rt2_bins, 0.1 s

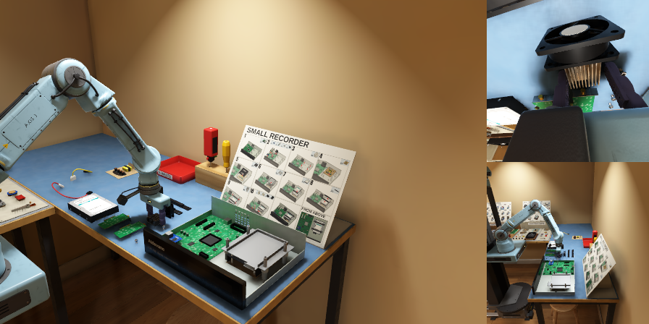R 575 5 17, 1 0 -100, 0 -100 0, 50. Base. Camera -118 -935 656, 72 58 -37, 63 -78 2

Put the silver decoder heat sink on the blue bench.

0 128 129 135 128 128 128 57 128 128 128
